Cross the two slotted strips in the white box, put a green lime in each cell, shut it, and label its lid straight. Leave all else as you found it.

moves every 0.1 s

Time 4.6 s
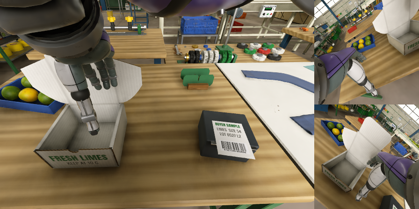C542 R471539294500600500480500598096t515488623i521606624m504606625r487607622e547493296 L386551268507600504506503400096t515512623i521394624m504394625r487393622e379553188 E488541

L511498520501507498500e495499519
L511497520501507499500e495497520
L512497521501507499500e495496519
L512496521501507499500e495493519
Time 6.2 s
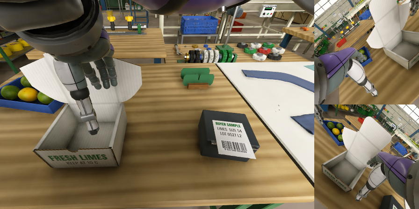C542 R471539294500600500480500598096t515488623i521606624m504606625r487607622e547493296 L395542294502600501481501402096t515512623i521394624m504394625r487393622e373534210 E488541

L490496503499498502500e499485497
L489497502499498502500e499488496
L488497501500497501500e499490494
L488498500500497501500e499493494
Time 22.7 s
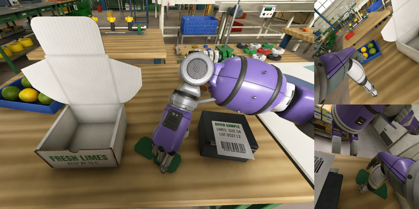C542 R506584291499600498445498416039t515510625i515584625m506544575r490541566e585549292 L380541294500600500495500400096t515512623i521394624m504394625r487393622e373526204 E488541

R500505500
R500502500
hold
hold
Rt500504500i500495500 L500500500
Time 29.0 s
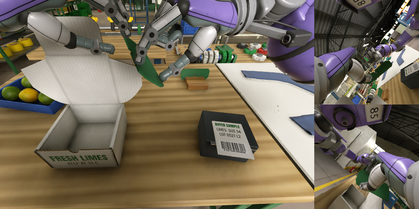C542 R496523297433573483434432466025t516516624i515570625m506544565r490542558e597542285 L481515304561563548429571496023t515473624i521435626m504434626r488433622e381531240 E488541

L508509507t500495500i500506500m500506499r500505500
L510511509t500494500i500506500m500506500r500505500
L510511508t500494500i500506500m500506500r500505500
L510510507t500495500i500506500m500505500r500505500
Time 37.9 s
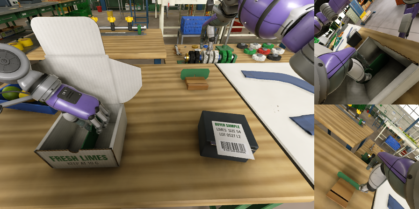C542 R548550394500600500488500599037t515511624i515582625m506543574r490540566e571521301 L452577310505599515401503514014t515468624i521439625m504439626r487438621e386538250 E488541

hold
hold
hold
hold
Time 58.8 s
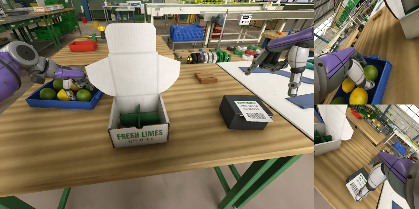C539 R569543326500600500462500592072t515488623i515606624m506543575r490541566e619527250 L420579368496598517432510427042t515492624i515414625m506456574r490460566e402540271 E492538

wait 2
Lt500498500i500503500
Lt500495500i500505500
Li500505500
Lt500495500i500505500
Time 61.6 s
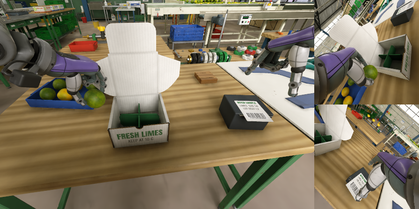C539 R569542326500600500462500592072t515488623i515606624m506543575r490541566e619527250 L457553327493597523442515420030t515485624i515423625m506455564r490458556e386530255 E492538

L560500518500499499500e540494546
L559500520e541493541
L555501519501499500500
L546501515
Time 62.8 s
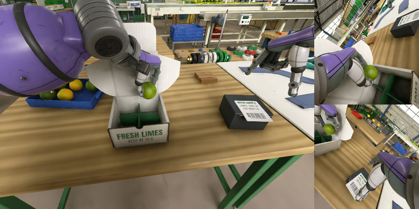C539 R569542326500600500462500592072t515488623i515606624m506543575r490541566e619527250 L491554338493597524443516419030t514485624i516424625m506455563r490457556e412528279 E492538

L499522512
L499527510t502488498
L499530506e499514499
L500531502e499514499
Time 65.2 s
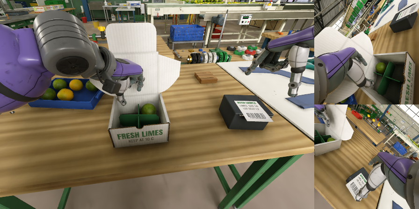C539 R569542326499600500462500592072t515488623i515606624m506543575r490541566e619527250 L479557332494596527443518420034t515488624i515420625m506457569r490458560e400531270 E492538

L437493481503499500500m500499504e452499450
L436493481503500500500r500501504e458499446
L437494484504500501500m500500502
L437495491505499501500m500500501
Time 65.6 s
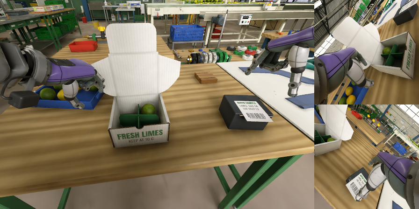C539 R569543326499600500462500592072t515488623i515606624m506543575r490541566e619527250 L449554325493594534443524421035t515488624i515419625m506456574r490460566e382531248 E492538

L446499512507499500500
L458502535508499500500
L470504553507499501500
L478503562505499501500e513503529
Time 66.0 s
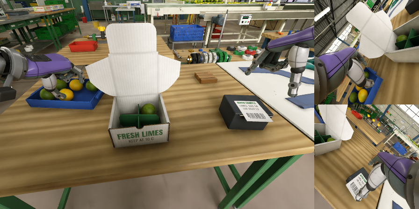C539 R569543326500600500462500592072t515488623i515606624m506543575r490541566e619527250 L432554340492590543444532423035t515488624i515419625m506456574r490460566e378534241 E492538

L483503565504500500500e519501538
L485501565504500500500
L486502564504499501500
L487504563504499501500
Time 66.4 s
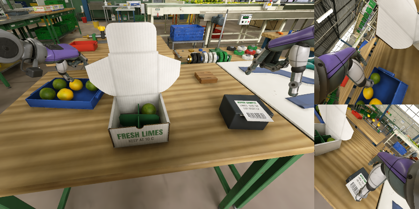C539 R569542326500600500462500592072t515488623i515606624m506543575r490541566e619527250 L425554368492588547444535424035t515488624i515419625m506456574r490460566e388534257 E492538

L489514556503499500500
L491524547503499500500
L495529529
L499529514
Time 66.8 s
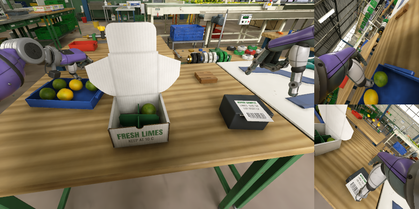C539 R569542326500600500462500592072t515488623i515606624m506543575r490541566e619527250 L421564384492587549445537425035t515488624i515419625m506456574r490460566e401539270 E492538

L500517504e503505501
hold
hold
hold
hold
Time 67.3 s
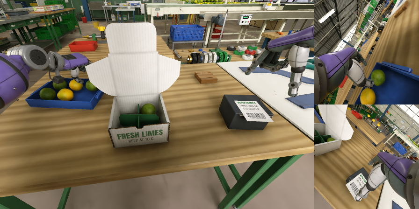C539 R569542326500600500462500592072t515488623i515606624m506543575r490541566e619527250 L422567385492587549445537425035t515488624i515419625m506456574r490460566e402540271 E492538

L500512502t500502500i500497500
L500524504t500504500i500495500
L499529506
L498525508
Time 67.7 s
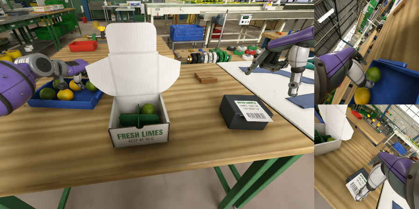C539 R569542326500600500462500592072t515488623i515606624m506543575r490541566e619527250 L421575386492587549445537425040t515491624i515415625m506456574r490460566e404544272 E492538

L499516506
hold
hold
hold
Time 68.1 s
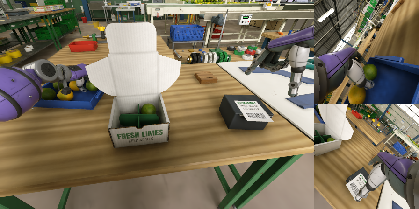C539 R569542326500600500462500592072t515488623i515606624m506543575r490541566e619527250 L421579388492587549445537425041t515491624i515415625m506456574r490460566e406546273 E492538

Lt501494500i500505500
hold
L500500500t500494500i500505500
Lt500496500i500505500
Li500505500
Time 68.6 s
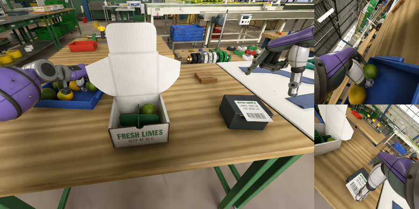C539 R569542326500600500462500592072t515488623i515606624m506543575r490541566e619527250 L421579388492587549445537425033t515486624i515419625m506456574r490460566e406546273 E492538

Lt500499500i500503500
Lt500494500i500506500m500500498r500500499
Lt501489499i501510499m500500497r500500497
L500494500m500500497
L500483500t501487498i501513498m500500497r500500497
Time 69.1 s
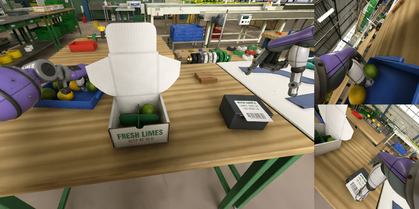C539 R569542326500600500462500592072t515488623i515606624m506543575r490541566e619527250 L421578387492587549445537425030t515485624i515422626m506456571r490459563e406546273 E492538

L501468497m500500497r500500497
L502454492m500500497
L505452479499501500500m500500497r500500497e477475485
L509465460497501501500
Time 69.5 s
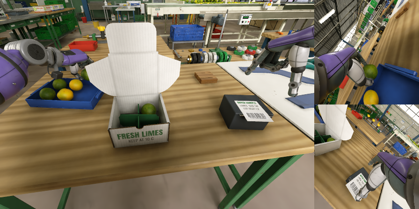C539 R569542326500600500462500592072t515488623i515606624m506543575r490541566e619527250 L422564385492587549445537425030t515484624i515422625m506456568r490459561e401538270 E492538

L512482446496501501500m500500497r500499497
L514491438496501500500
L515496437496501500500t500488498m500500497r500499498
L516497437496501501500e474495461
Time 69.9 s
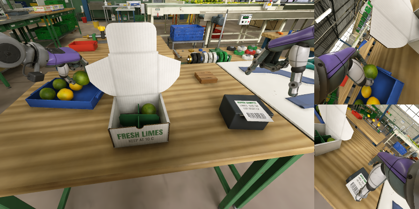C539 R569542326499600500462500592072t515488623i515606624m506543575r490541566e619527250 L427556359491589545444533424029t515484624i515422625m506456565r490458557e386535254 E492538

L517497437495501501500e479492464
L518496437494501501500m500499499r500499499
L522495442492501501500
L530493449489502502500
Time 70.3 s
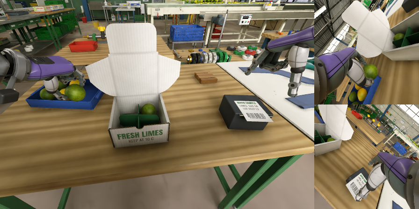C539 R569543326499600500462500592072t515488623i515606624m506543575r490541566e619527250 L434555336489591540443527423030t515484624i515422625m506456563r490458556e378532241 E492538

L541493469489502502500
L554496494490502502500e522489543
L560499514492502501500e534488556
L558501522495501501500
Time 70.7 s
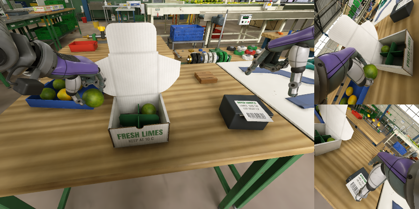C539 R569542326500600500462500592072t515488623i515606624m506543575r490541566e619527250 L455553328487596526440514421030t515484624i515422625m506455563r490457556e386528255 E492538

L550501521497501501500
L537501516
L523500510499500500500
L510500504
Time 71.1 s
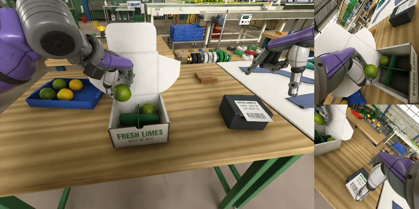C539 R569542326500600500462500592072t515488623i515606624m506543575r490541566e619527250 L471554334486596523440510421030t515484624i515422625m506455563r490457556e399526269 E492538

hold
hold
hold
L499507506
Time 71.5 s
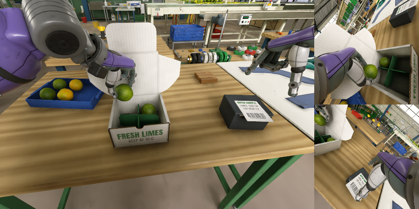C539 R569542326500600500462500592072t515488623i515606624m506543575r490541566e619527250 L472554335487596523440510421030t515484624i515422625m506455563r490457556e399527270 E492538

L498514513
L498522514
L498526509e498512499
L499530505e497513498
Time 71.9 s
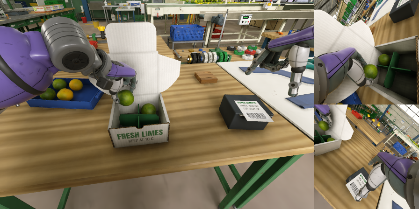C539 R569542326500600500462500592072t515488623i515606624m506543575r490541566e619527250 L471562339487597523440510421030t515484624i515422625m506455563r490457556e400531270 E492538

L499530502501500500500t499488498i502512498e498514498
L500529500e497515497
L500525499e499513498
L500520500e499510498
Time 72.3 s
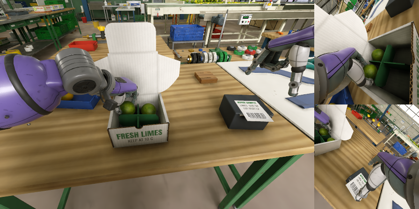C539 R569542326500600500462500592072t515488623i515606624m506543575r490541566e619527250 L471575340487596523439511421030t514484624i516422625m506455563r490457556e399537269 E492538

L500514500
L500508500
hold
Lt501489499
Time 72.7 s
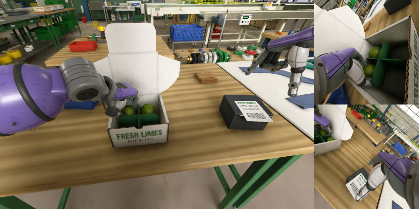C539 R569543326500600500462500592072t515488623i515606624m506543575r490541566e619527250 L471578340487596523440511421030t514484624i516422625m506455563r490457556e399539269 E492538

hold
hold
Lt502488499
L500500500t501494499i500506499
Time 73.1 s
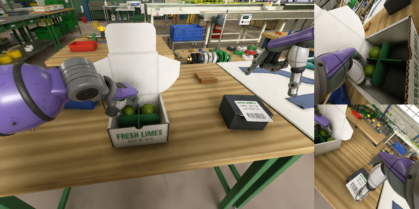C539 R569542326500600500462500592072t515488623i515606624m506543575r490541566e619527250 L471578340487596523440511421030t515484624i516423625m506455563r490457556e399539269 E492538

Lt499500500i500499500
L500501500t499501500
Lt499501500i500499500
L500494500t500502500i500498500
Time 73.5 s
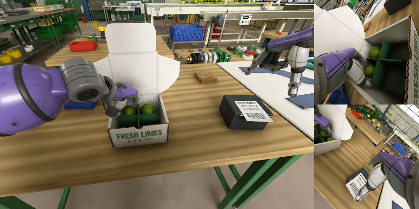C539 R569542326500600500462500592072t515488623i515606624m506543575r490541566e619527250 L471578340487596523440511421032t514485624i516421625m506455563r490457556e399539269 E492538

L500482500
L500468497t500502500i500499500
L501459490t499502500
L492459482500496499500m500500501r500500501e490478492
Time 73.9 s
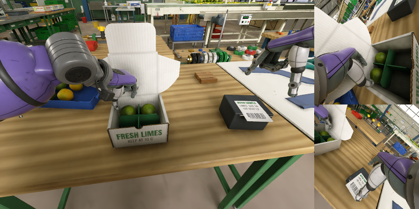C539 R569542326500600500462500592072t515488623i515606624m506543575r490541566e619527250 L471564337487596524440511421035t514487624i516420625m506455563r490457556e399534269 E492538

L475465474500488497500t500501500m500501505r500501505e480481481
L457475472501479495500t501500500m500502507r500503506e470489469
L444483475501474493500m500501508r500502507e468495462
L437489486501471493500m500500506r500501505e472500463
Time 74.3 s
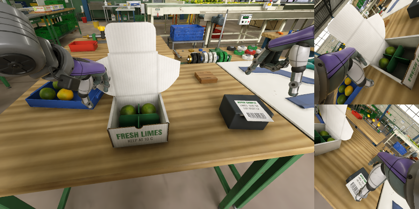C539 R569542326499600500462500592072t515488623i515606624m506543575r490541566e619527250 L452554327488597521468517407034t515488624i516420625m506457571r490460563e388528258 E492538

L434493500501469493500r500500504e478501468
L436496515501470494500m500500502e487500479
L438498527501472494500
L441500535501474494500m500500501
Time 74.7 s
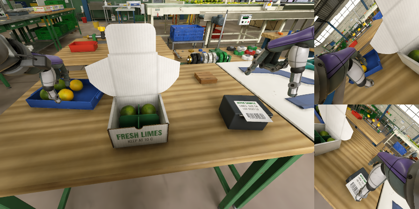C539 R569543326500600500462500592072t515488623i515606624m506543575r490541566e619527250 L426553334490598518511519402034t515488624i516420625m506457574r490460566e382529249 E492538

L444502540501475495500
L445503543502476495500
L447503543502476495500
L447503542502477495500e516498523
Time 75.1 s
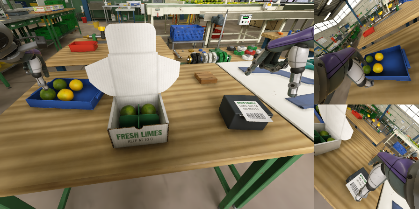C539 R569543326500600500462500592072t515488623i515606624m506543575r490541566e619527250 L403554351492598516545518413034t515488624i516420625m506457574r490460566e386530254 E492538

L447503542502477496500e521494528
L449509541502478496500
L458519536502481497500
L468528526502485498500
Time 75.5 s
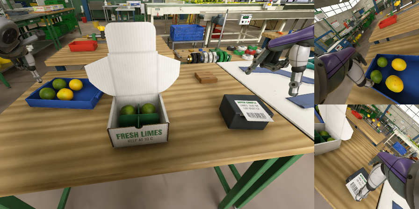C539 R569542326500600500462500592072t515488623i515606624m506543575r490541566e619527250 L383558367494599515570515430034t515488624i516420625m506457574r490460566e396529266 E492538

L483531514501492500500
L494525506501497500500
L498513502
hold
